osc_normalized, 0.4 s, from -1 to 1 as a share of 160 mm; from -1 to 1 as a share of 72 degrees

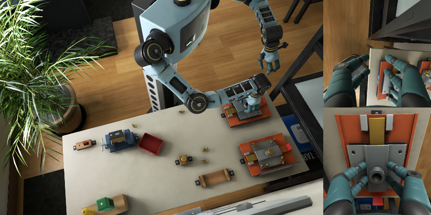R 449 48 62, 0 1 -100, -80 60 0, 40, tips 19 -29 130, 19 28 131, -19 28 131, -19 -29 131. L 429 246 151, 27 0 -96, 83 -51 24, 33, tips 19 25 131, 19 -24 131, -19 -24 131, -19 24 131. Base. Camera 483 -593 1138, -32 30 -90, 78 63 -7

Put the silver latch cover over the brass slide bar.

[-0.001, -0.001, -0.054, 0.000, 0.000, 0.000, 0.54, 0.000, 0.000, 0.000, 0.000, 0.000, 0.000, 0.000, 0.000, 0.000, 0.000, 0.000, 0.000, 0.000, 0.000, 0.000, 0.000, 0.000, 0.000, 0.41, 0.000, 0.000, 0.000, 0.000, 0.000, 0.000, 0.000, 0.000, 0.000, 0.000, 0.000, 0.000, 0.000, 0.000, 0.000]
